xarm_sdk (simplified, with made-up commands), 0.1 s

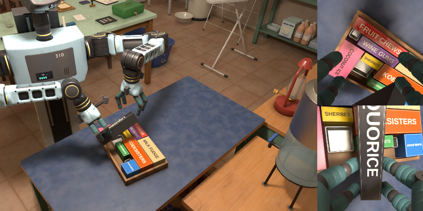R 484 93 125, 32 37 -87, 95 -5 32, 20, tips 19 -17 131, 19 19 131, -19 19 131, -19 -18 130. L 423 236 165, -1 -3 -100, 81 59 -2, 68, tips 19 42 131, 19 -42 131, -19 -42 131, -19 42 131. Base. Camera 1276 -139 913, -67 40 -62, 48 88 5
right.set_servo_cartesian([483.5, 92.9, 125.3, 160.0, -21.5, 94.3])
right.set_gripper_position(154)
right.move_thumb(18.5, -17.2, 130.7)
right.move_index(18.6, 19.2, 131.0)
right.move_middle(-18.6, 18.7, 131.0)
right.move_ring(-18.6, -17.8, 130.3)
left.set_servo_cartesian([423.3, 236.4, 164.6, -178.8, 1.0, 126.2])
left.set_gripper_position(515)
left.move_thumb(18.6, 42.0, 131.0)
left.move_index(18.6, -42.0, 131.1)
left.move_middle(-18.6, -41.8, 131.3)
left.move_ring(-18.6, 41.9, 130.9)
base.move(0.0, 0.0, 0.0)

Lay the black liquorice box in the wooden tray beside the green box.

right.set_servo_cartesian([478.4, 97.8, 123.2, 172.1, -21.1, 69.8])
right.set_gripper_position(41)
right.move_thumb(18.5, -4.1, 125.9)
right.move_index(18.6, -0.8, 123.0)
right.move_middle(-18.6, -0.9, 123.1)
right.move_ring(-18.6, -0.8, 123.4)
left.set_servo_cartesian([423.1, 238.2, 164.7, -180.0, 0.0, 125.6])
left.set_gripper_position(518)
left.move_thumb(18.6, 42.5, 130.9)
left.move_index(18.6, -42.1, 131.1)
left.move_middle(-18.6, -42.0, 131.3)
left.move_ring(-18.6, 42.9, 130.8)
base.move(-0.1, 0.3, 0.0)
